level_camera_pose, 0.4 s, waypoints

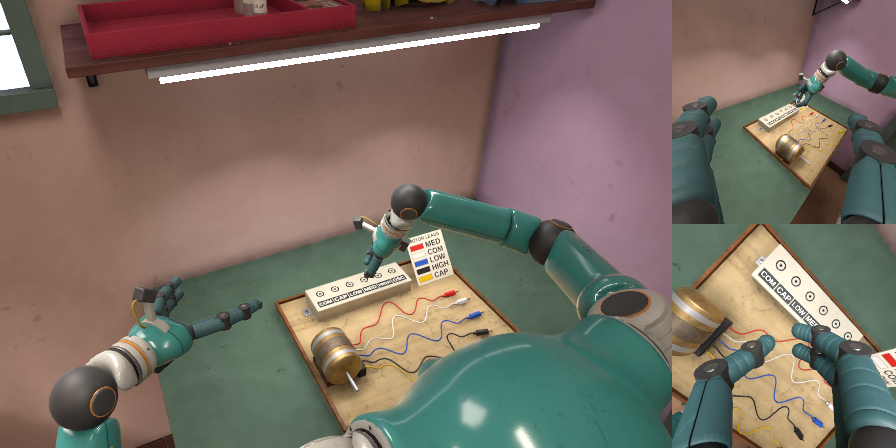R 77 755 917, -28 92 26, 32 -17 93, 16, tips 0 -18 146, 12 16 147, -12 16 147. L -193 539 581, 43 16 89, 90 -14 -41, 126, tips 0 75 145, 12 -74 147, -12 -74 147. Base. Camera 951, 0 57 82, 100 0 0
R519689479472592526532483593016t500500500i500500500m500500500 L452635395543516589590486459126t500500500i500500500m500500500 B500500500

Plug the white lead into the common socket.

R542712487518595528514470594016
